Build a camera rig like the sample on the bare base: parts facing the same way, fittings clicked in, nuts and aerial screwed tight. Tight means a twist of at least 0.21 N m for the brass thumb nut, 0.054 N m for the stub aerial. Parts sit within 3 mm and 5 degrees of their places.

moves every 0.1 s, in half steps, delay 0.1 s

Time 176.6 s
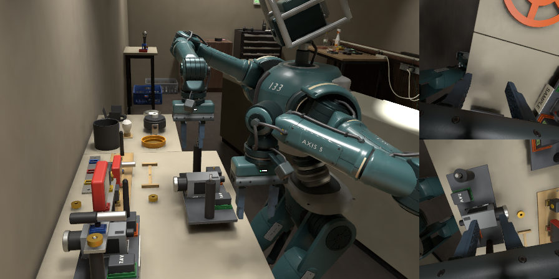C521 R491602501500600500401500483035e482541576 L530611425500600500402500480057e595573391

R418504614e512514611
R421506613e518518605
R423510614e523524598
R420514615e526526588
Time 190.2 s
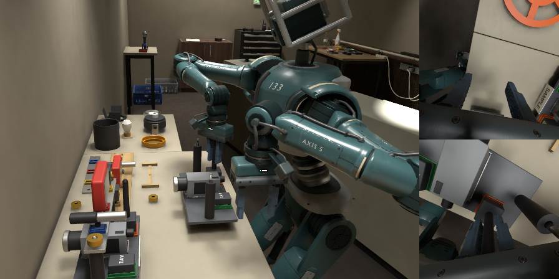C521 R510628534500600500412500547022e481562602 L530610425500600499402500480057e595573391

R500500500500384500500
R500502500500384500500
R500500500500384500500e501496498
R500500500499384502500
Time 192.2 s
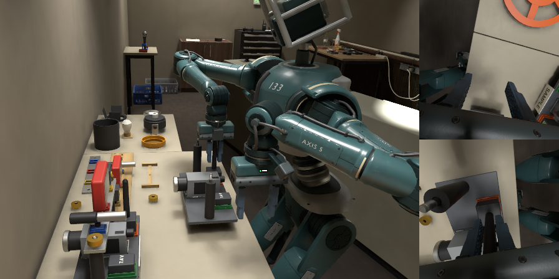C521 R510628534500600500597500523022e481561602 L530611425500600500402500480057e595573391

R500500500500500500497
hold
R500500500500500500497
hold
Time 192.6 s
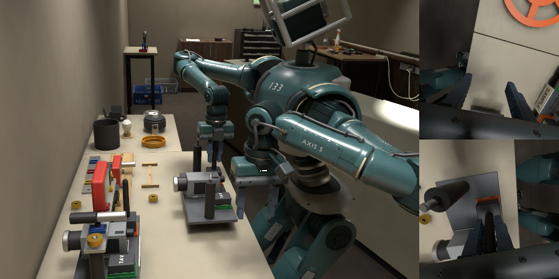C521 R510628534500600500597500523016e481561602 L530611425500600500402500480057e595573391

R500500500500500500497
hold
R500500500500508500500
R500500500500546500500
R500500500500588500500
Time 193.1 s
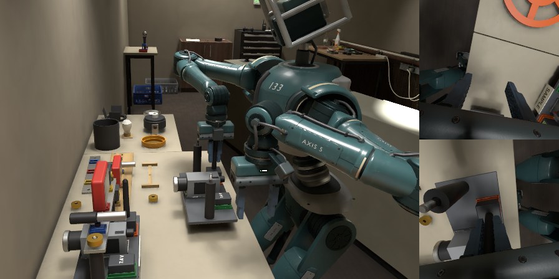C521 R510628534500600500599500511015e481561602 L530611425500600500402500480057e595573391

R500500500500610500496
R498500499500616500509e499496502
R498500499500616500500
R498500499500616500500
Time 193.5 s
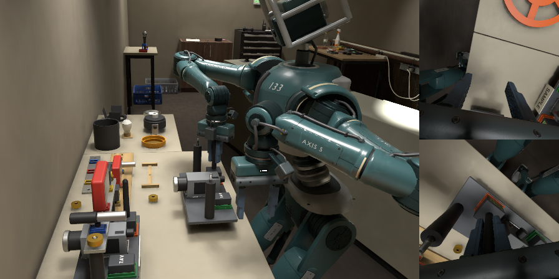C521 R510628534500600500582500443015e481561602 L530611425500600500402500480057e595573391

R498500499500616500500
R498500499500616500500
R497500501498616499500e503498505
R497500501498616499500
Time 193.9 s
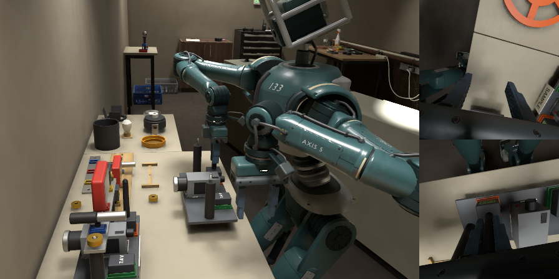C521 R510628534499600500503500400015e481562602 L530611425500600500402500480057e595574391

R497500501500616500500
R500500500501614498500
R500500500501614498500
R500502500500616500500e499498497
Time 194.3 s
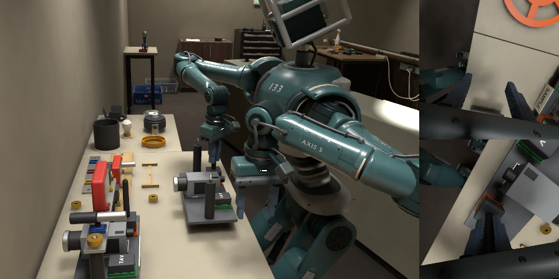C521 R510628534500600500436500423015e481562602 L530610425500600500402500480057e594574391

R500502500500616500500
R500502500500616500500
R500500500498616499500
R500500500500616500500e499498504
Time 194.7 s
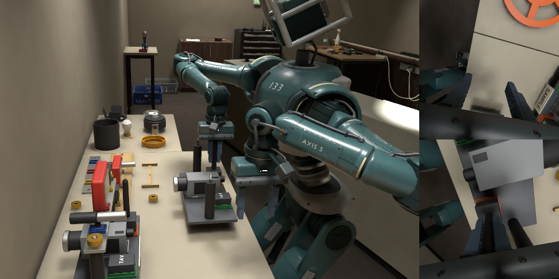C521 R510628534500600501400500497015e481562602 L530611425500600499402500480057e595573391

R500500500500616500500
R500500500500616500500
R500500500500616500500
R500500500500614500500e499496502
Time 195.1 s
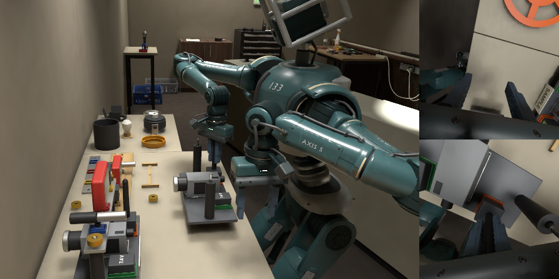C521 R510628534500600500439500579015e481563602 L530611425500600500402500480057e595573391

R500500500500614500500
R500500500500616500500
R500500500501616498500
R500500500501616498500
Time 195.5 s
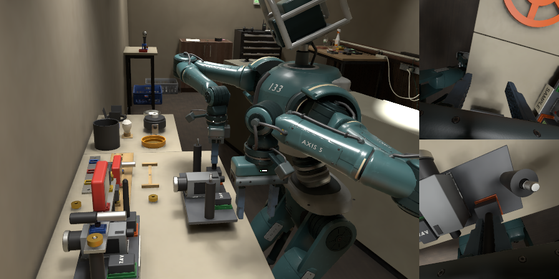C521 R510628534499600500506500600015e481563602 L530610425500600500402500480057e594574391

R500500500500616500500
R500500500500608500510e499498504
R500500500500568500507
R500500500500528500500
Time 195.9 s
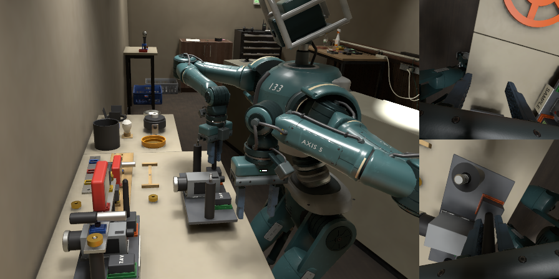C521 R510628534500600500577500564025e481563602 L530610425500600499402500480057e595573391

hold
R500500500
hold
hold
R500500500500452500500
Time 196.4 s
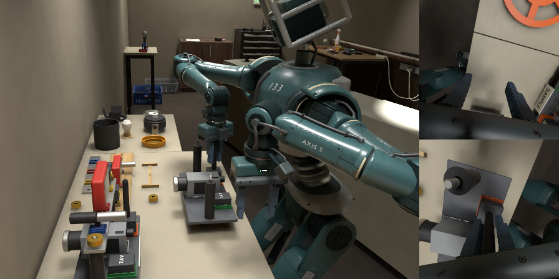C521 R510629534500600500578500562022e481563602 L530611425500600499402500480057e595573391

R500500500500406500500
R500500500500386500500e501496498
R500500500500386500500
R500500500499384502500
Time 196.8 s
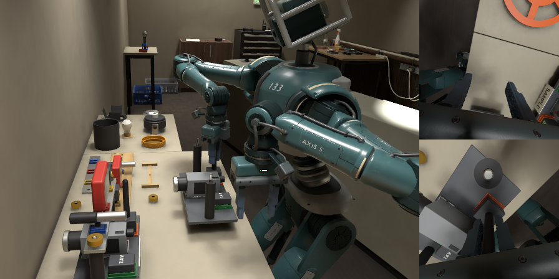C521 R510629534500600500526500596022e481563602 L530610425500600499402500480057e595573391

R500500500499384502500e501496498
R500500500500384500500
R500500500500384500500
R500500500500384500500
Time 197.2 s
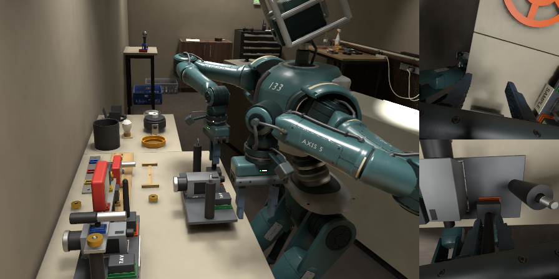C521 R510629534500600500446500584022e481563602 L530611425500600500402500480057e595573391

R500500500499384502500e501494498
R500500500499384502500
R500500500500384500500
R500500500500384500500
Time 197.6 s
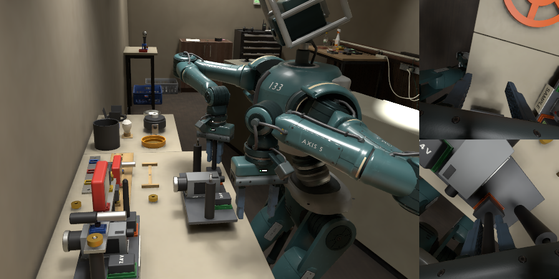C521 R510629534499600500404499526022e481562602 L530610425500600500402500480057e595573391

R500500500500386500500e501494498
R500500500499384502500
R500500500499384502500
R500500500500384500500
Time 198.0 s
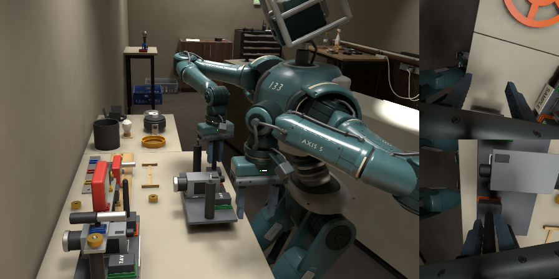C521 R510629534500600500416500446022e481562602 L530610425500600500402500480057e595573391

R500500500502384501500e499496497
R500500500502384501500
R500500500499384502500
R500500500500384500500e500496500
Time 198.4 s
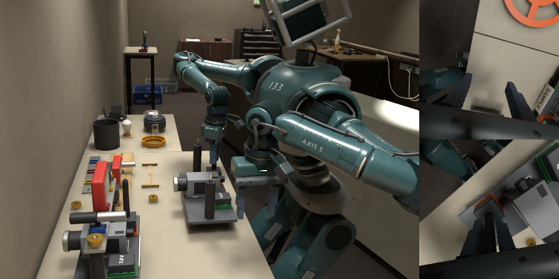C521 R510629534500600501484501401022e481562602 L530611425500600500402500480057e595573391

R500500500500386500500
R500500500500386500500
R500500500500384500500
R499500502499384502500e503494499
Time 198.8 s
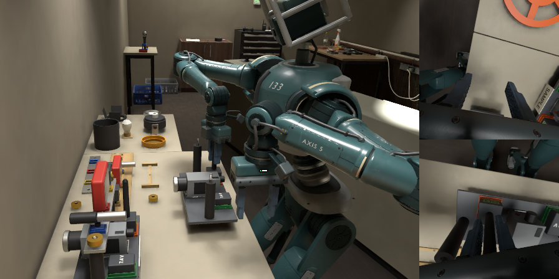C521 R510629534500600500570500428022e481562602 L530611425500600500402500480057e595573391

R500500500499384502500
R500500500499384502500
R500500500502392501500
R500500500502432501500
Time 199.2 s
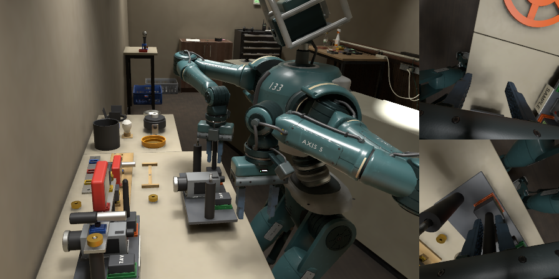C521 R510629534500600500600500503022e481561602 L530610425500600500402500480057e595573391

R500500500500474500500
hold
R500500500500500500497
R500500500500500500496
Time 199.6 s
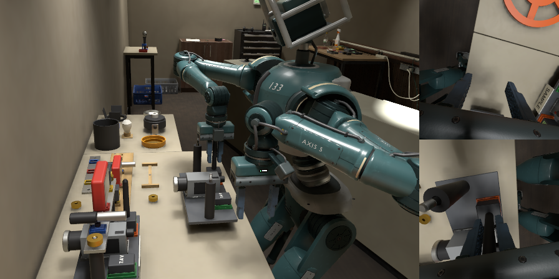C521 R510629534500600500597500524022e481561602 L530610425500600499402500480057e595573391

hold
R500500500500500500497
hold
R500500500500500500497
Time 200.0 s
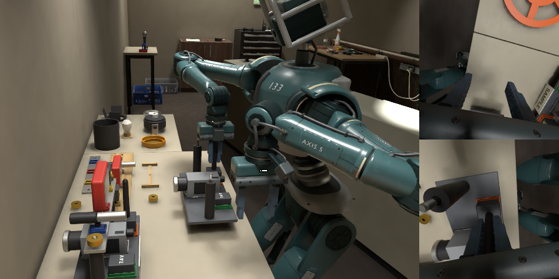C521 R510629534500600500597500524015e481561602 L530610425500600499402500480057e595573391

hold
hold
R500500500500508500496
R500500500500546500509e501494498
R500500500500588500500
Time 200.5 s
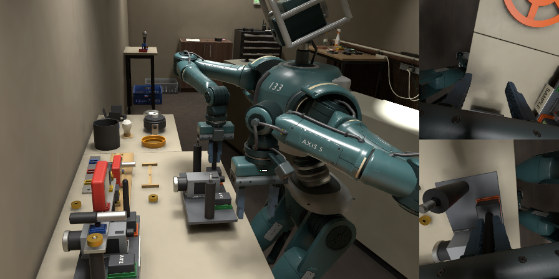C521 R510629534500600500598500519014e481561602 L530611425500600500402500480057e595573391

R500500500500610500500
R498500499500616500500
R498500499500616500500e499498502
R498500499500616500500
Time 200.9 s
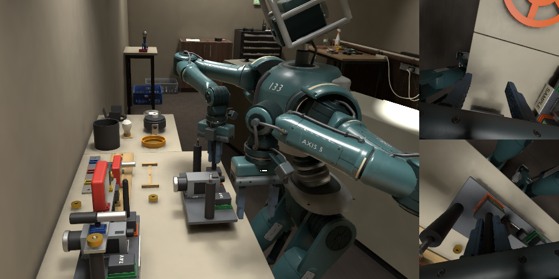C521 R510629534499600501576501435014e481561602 L530611425500600500402500480057e595574391

R498500499498616499500
R498500499498616499500
R497500501500616500500
R497500501500616500500e499496502
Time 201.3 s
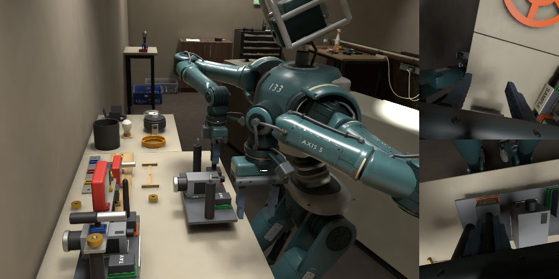C521 R510629534500600500514500401015e481562602 L530610425500600500402500480057e594574391

R497500501500616500500
R497500501500616500500
R499502502500616500500
R500502500500616500500e499500504
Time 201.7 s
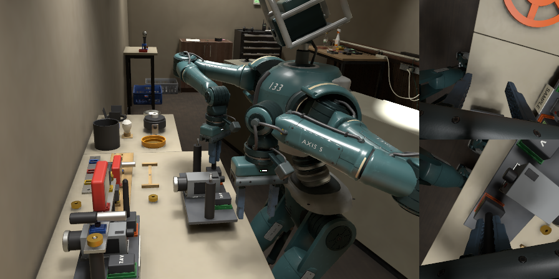C521 R510629534499600500428500431014e481562602 L530611425500600499402500480057e595573391

R500502500498616499500
R498502499498614499500
R500502500501614498500
R500502500501616498500e499496502
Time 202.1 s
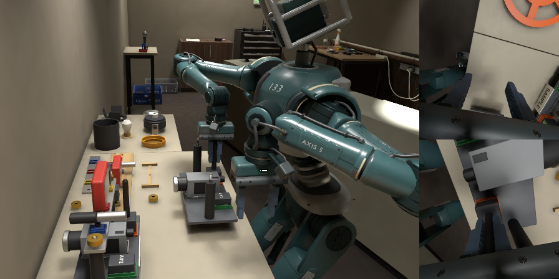C521 R510629534500600500400500496015e481563602 L530610425500600500402500480057e595574391

R499502502500616500500
R499502502500616500500
R499502502500616500500
R500502500500616500500
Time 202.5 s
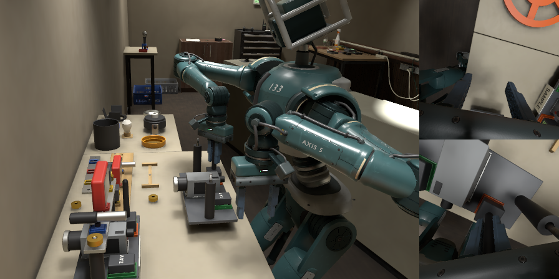C521 R510629534500600500438500579015e481563602 L530610425500600500402500480057e594574391

R500502500500616500500
R500502500501616498500
R500500500501614498500e499498497
R502500501500616500500
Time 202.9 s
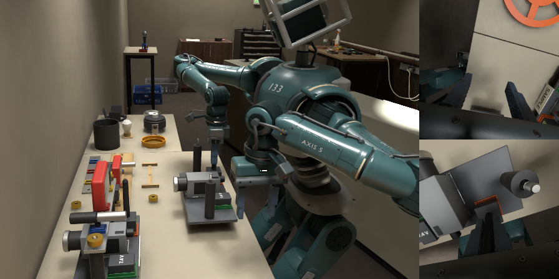C521 R510629534500600500517500599015e481564602 L530610425500600499402500480057e595573391

R500502500500616500500
R500502500500608500510
R500500500501568498507e500498500
R500500500498526499500
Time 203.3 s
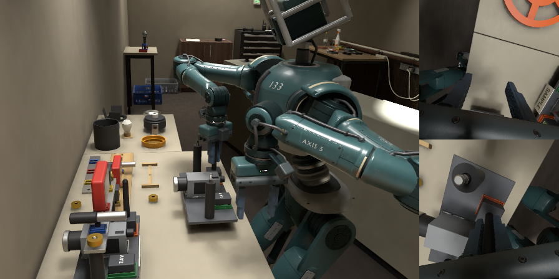C521 R510629534500600501577500564022e480564602 L530611425500600500402500480057e595573391

hold
R500500500500500500500
R500500500
hold
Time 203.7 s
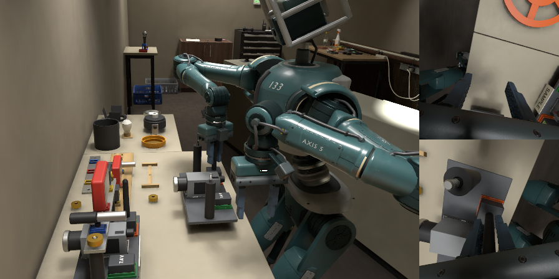C521 R510629534500600500578500563022e481564602 L530610425500600499402500480057e595573391

hold
R500500500500460500500
R500500500500418500500
R500500500500398500500
R500500500499398502500
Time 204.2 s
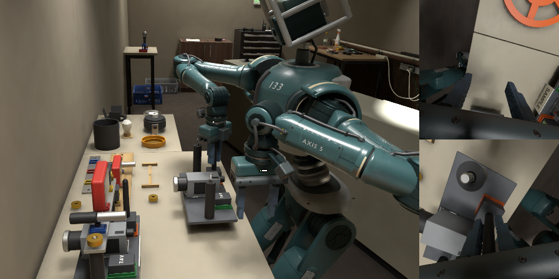C521 R510629534500600500557500582022e480564602 L530611425500600499402500480057e595573391

R500500500499398502500e501492496
R500500500500396500500
R500500500500396500500
R500500500500398500500
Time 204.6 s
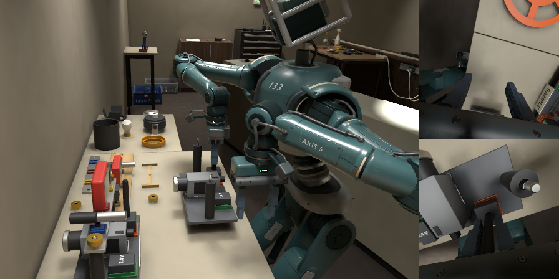C521 R510629534500600500477500597022e481563602 L530611425500600499402500480057e595573391

R500500500499398502500
R500500500499398502500e501492496
R500500500500398500500
R500500500500398500500
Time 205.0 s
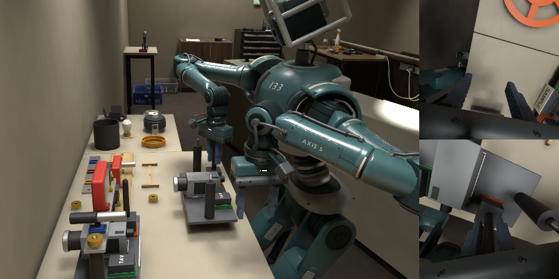C521 R510629534499600500423500564022e481563602 L530610425500600499402500480057e595573391

R500500500500396500500
R500500500499396502500
R500500500499398502500e501494496
R500500500500404500500
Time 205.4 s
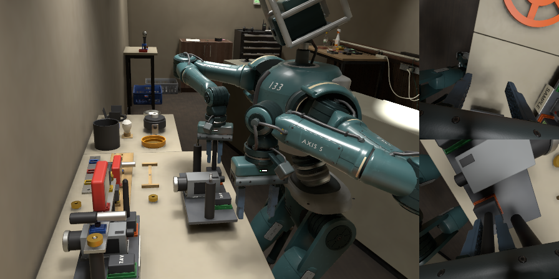C521 R510629534500600500400500495022e481563602 L530611425500600499402500480057e595573391

R500500500500438500500
R500500500500476500500
hold
R500500500500500500497
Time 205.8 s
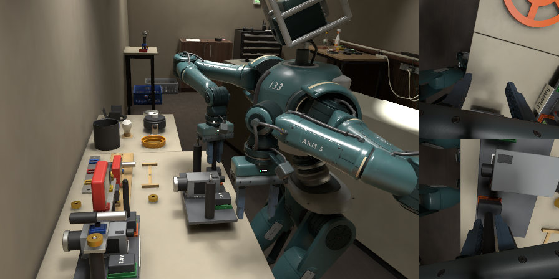C521 R510629534500600500413500451022e481562602 L530611425500600500402500480057e595573391

R500500500500500500496
hold
R500500500500502500497
hold
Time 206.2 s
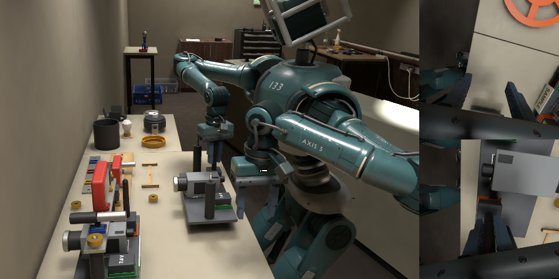C521 R510629534500600500413500451018e481562602 L530611425500600500402500480057e595573391

R500500500500500500500
R500500500500506500500
R500500500500536500500
R500500500500570500500
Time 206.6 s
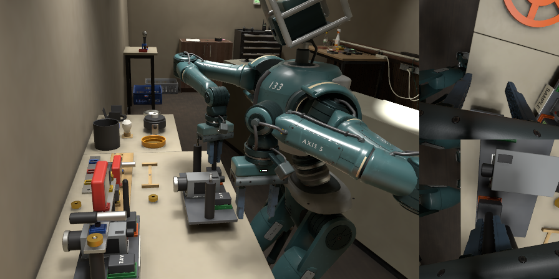C521 R510629534500600500412500453015e481562602 L530611425500600500402500480057e595573391

R500500500500588500500e501498498
R500500500500592500500
R500500500500592500500
R498500499500590500500
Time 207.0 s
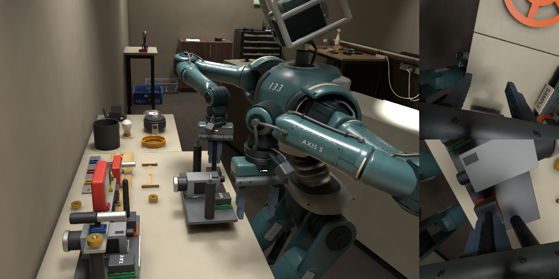C521 R510629534500600500401499516015e481563602 L530611425500600500402500480057e595573391

R498500499500590500500
R498500499500586500500e499496502
R498500499500556500500
R498500499500522500500
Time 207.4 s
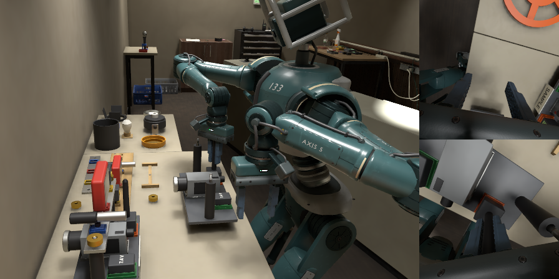C521 R510629534500600500425499566015e481563602 L530611425500600500402500480057e595574391

hold
hold
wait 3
R498500499500540500497
R498500499500580500500
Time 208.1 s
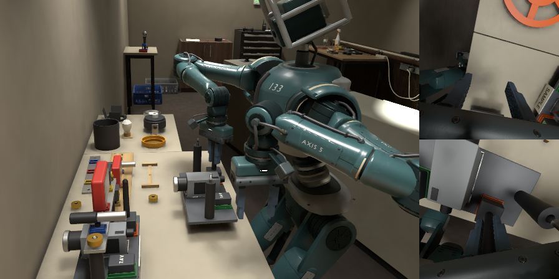C521 R510629534500600500432500573015e481563602 L530610425500600500402500480057e595574391

R498500499500598500500
R497500501500598500500
R497500501500600500500
R497500501500594500500e500498500
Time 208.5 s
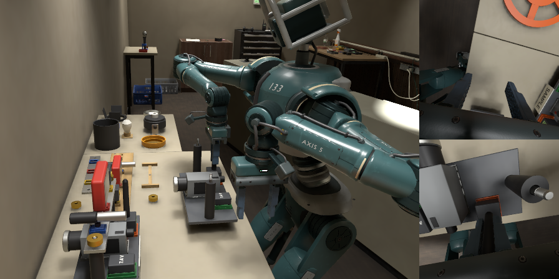C521 R510629534500600500497500600015e480564602 L530611425500600500402500480057e595574391

R499500502500560500500
R499500502500524500500
hold
hold
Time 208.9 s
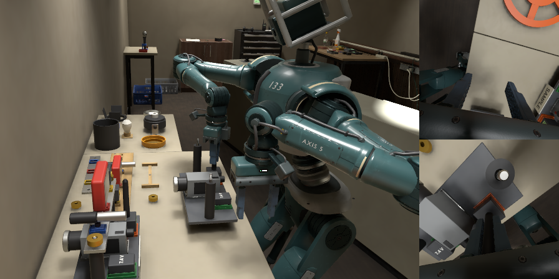C521 R510629534499600500532500595014e480564602 L530611425500600500402500480057e595573391

R500500500500500500516
hold
hold
hold
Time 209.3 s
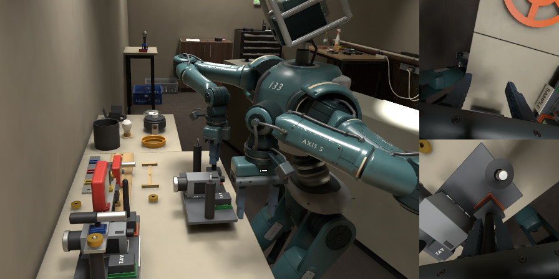C521 R510629534499600501533500594024e480564602 L530611425500600500402500480057e595573391

R502498501
R502488501
R500476500
R500454500
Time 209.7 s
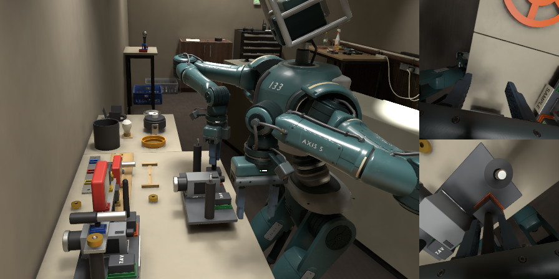C521 R510628534499600500533500594030e480563602 L530611425500600499402500480057e595573391

R499436502
R500426500
R500428500
R500446500
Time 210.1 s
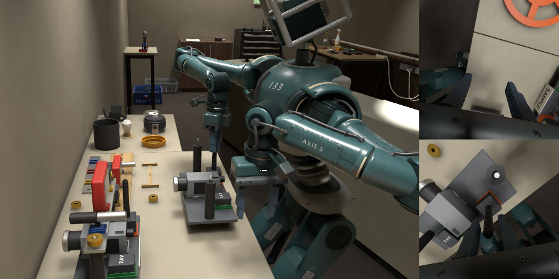C521 R510616534499600500533500594030e482556603 L530611425500600499402500480057e595573391

R500466500
R500484500
R500494500
hold
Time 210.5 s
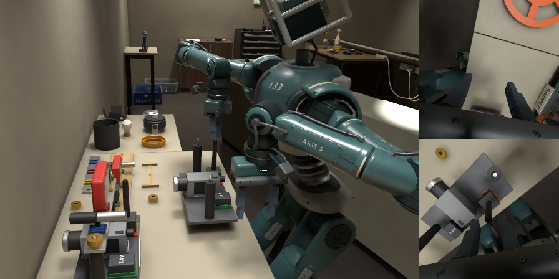C521 R510608534499600500533500594030e483552604 L530611425500600499402500480057e595573391

hold
B503502500
B510509500
B518518499
B524524499
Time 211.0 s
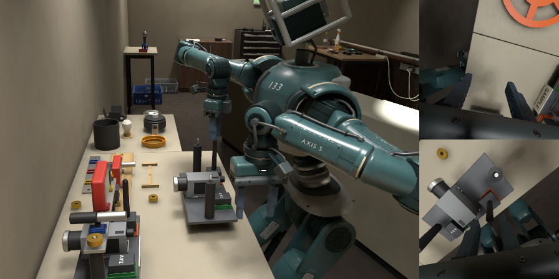C521 R509607533499600500533500594030e482552602 L529610424500600499402500480057e594573389

B525524499
B521519500
B512510500
hold
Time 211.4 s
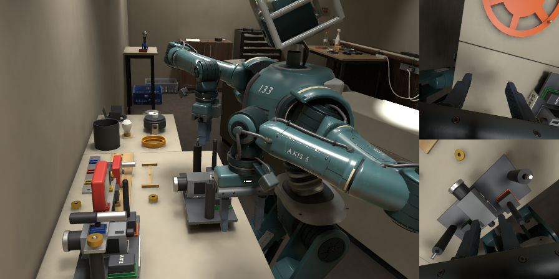C521 R500608520500600501533500594030e473552590 L520611411500600500402500480057e584573377

hold
hold
hold
hold
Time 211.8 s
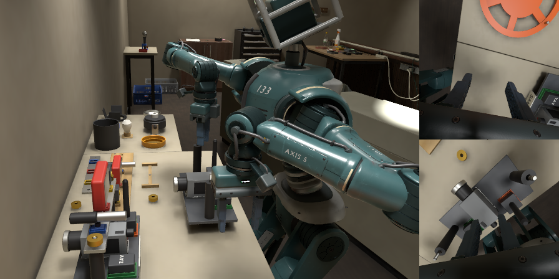C521 R500608521499600500533500594030e473552591 L520610412500600499402500480057e585573378

hold
R480502510500506500520
R453504521500512500500
R417510534500520500500
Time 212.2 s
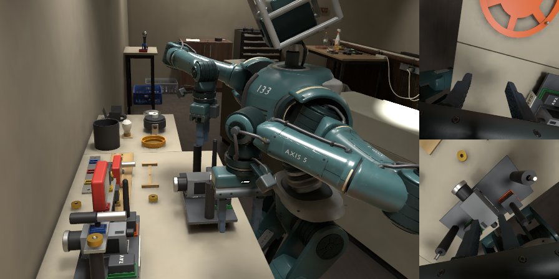C521 R499608521499600500534500594034e473552592 L520611412500600500402500480057e585573378

R390514546500528500500
R377516555500532500500
R373518555500534500500
R371522555499534502500
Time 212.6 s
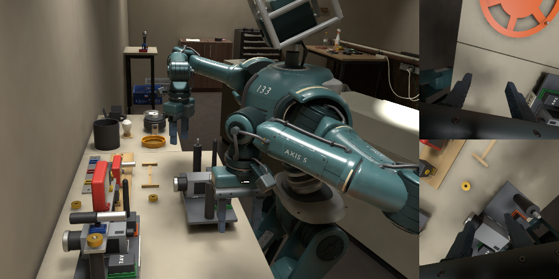C521 R475611532500600500553500585050e480559608 L520610412500600500402500480057e585573378

R373526555499534502500e514512521
R373528555499532502500
R371530553499532502500
R374536551500534500500
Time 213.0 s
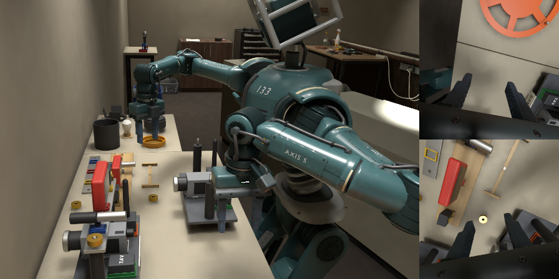C521 R448616543500600500572500569050e481562610 L520610412500600499402500480057e584573378

R376540552502534501500
R376546550501534503500
R379552549499534502500
R383564548499534502500
